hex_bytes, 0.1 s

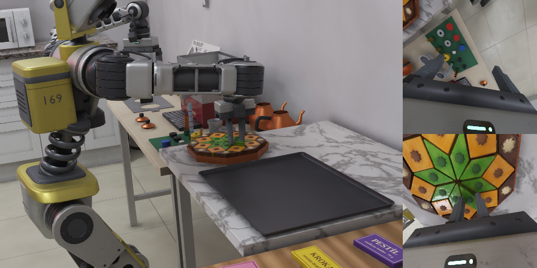R 71 481 1516, 0 100 0, 94 0 33, 25. L -217 307 1781, 0 100 0, -92 0 40, 110. Base. Camera 528, -2 29 96, 100 7 0

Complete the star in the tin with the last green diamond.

800800800800800800CA4800800800800800800000800800800
